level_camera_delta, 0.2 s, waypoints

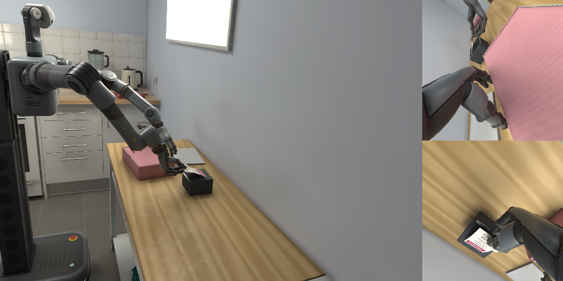R -78 565 1251, 87 31 38, -28 95 -14, 0, tips 16 41 123, 24 52 125, 6 53 125, -13 48 121. L -199 610 1556, 23 96 19, -57 -2 82, 86, tips 17 5 124, 28 -97 124, 6 -98 125, -17 -98 121. Base. Camera 1478, 3 32 95, 100 -9 0

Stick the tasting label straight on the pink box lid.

R500499501500500500500t502517493i499489496m500495498r500501500 L500500500500500500501t500500500i500499500m500500500r500500500 B500500500
